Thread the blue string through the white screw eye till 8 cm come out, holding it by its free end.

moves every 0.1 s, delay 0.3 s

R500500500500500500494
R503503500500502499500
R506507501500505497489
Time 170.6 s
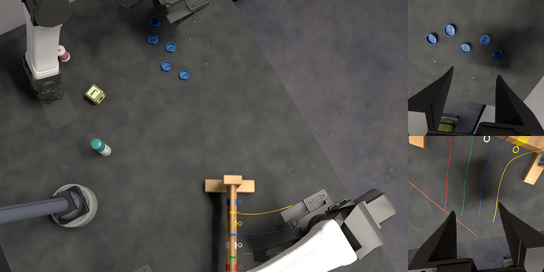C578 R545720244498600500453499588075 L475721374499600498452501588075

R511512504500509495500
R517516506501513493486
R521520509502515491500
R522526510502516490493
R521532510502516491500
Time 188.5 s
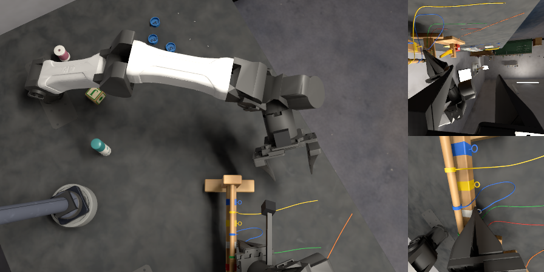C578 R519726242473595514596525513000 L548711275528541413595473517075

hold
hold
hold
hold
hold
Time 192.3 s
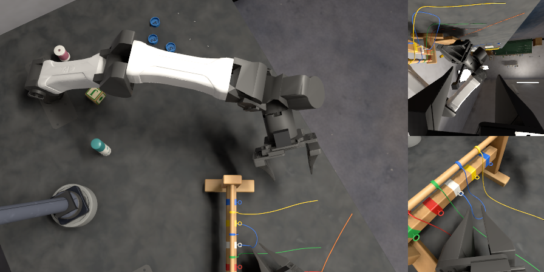C578 R528729238450560563568482571018 L548711275527541413595473517075

R491511502499494502500
R493509501499496501500
hold
hold
hold
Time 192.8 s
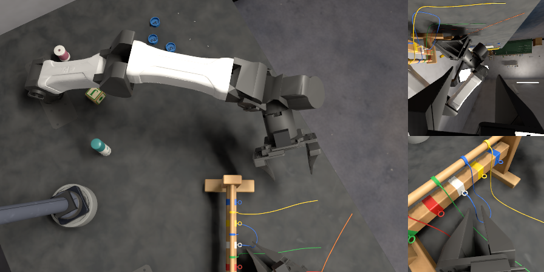C578 R525733239444560558562485577018 L548711275527541413595473517075

R498504499500498500482
hold
R498504500
hold
R498503500499499500500
R499500500497498497500
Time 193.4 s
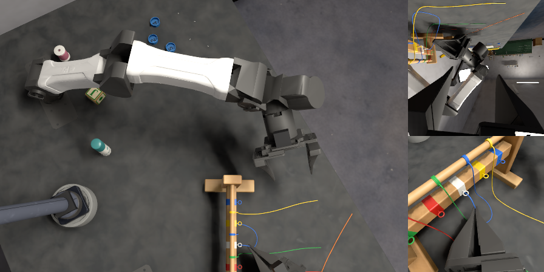C578 R524733239444560557562485577000 L548711275527541413595473517075

R499497501495498493500
R501494500493497488500
R502492499492495484500
R503491499491494482500
R502492499491494482500
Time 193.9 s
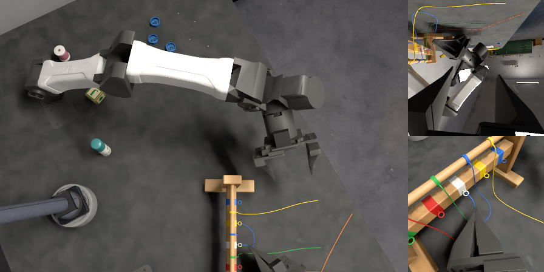C578 R524733239444562555561485578000 L548711275527541413595473517075

R502493499490495482500
R502494499490495481500
R502493499490494481500
R502493499490494481500
R501494500490495481500
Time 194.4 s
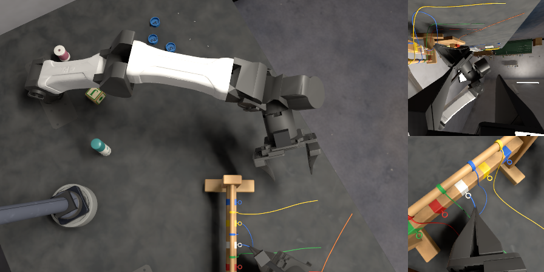C578 R525730239459581542550481585000 L548711275527541413595473517075

R500495500490495481500
R500496500491495482500
R501496500491495482500
R500495500491495482500
R498495500490494481500
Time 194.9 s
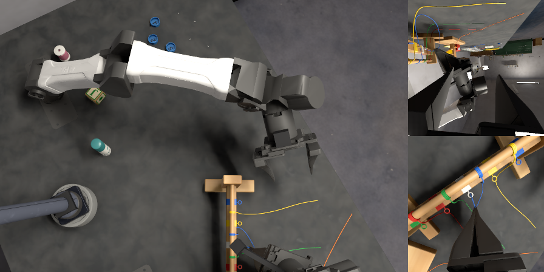C578 R526727239483595525536482592000 L548711275527541413595473517075

R498495500490494481500
R498496501491495482500
R499496501491495482500
R499496502491495482500
R499495502492495482500
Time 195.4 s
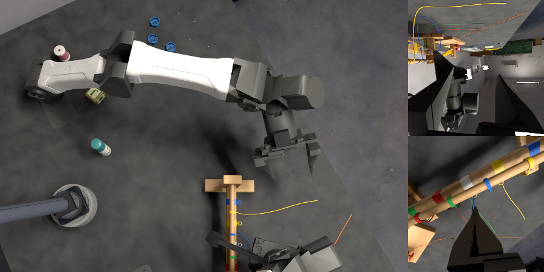C578 R526725239509599511522488597000 L548711275527541413595473517075

R499495501493496484500
R499496500494497487500
R500498501496498491500
R500499501498499494500
hold
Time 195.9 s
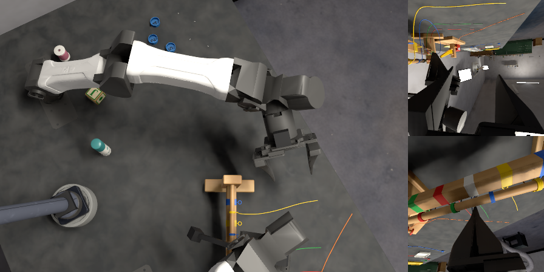C578 R525722240535594499512497599000 L548711275527541413595473517075

hold
hold
hold
R498503502
R496507504500501499500
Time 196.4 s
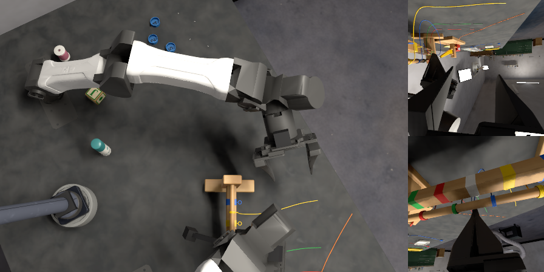C578 R525722240542591496509500600000 L548711275527541413595473517075

R495508504
R496507503
R498505502
hold
hold
